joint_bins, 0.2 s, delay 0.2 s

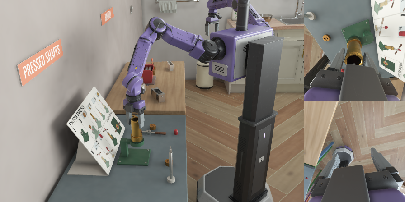R joints 132 9 -13 53 32 -93 12, 622 -387 378, 0 0 -100, 0 -100 0, 94. L joints 133 42 -84 96 73 -64 1, 70 708 197, 0 0 -100, 94 33 0, 56. Torso joints 802. Base. Camera -981 1351 873, 74 -53 -42, -59 -80 -4

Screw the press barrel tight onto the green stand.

128 128 128 128 128 128 128 255 123 128 128 128 134 125 207 151 128 128 128 128
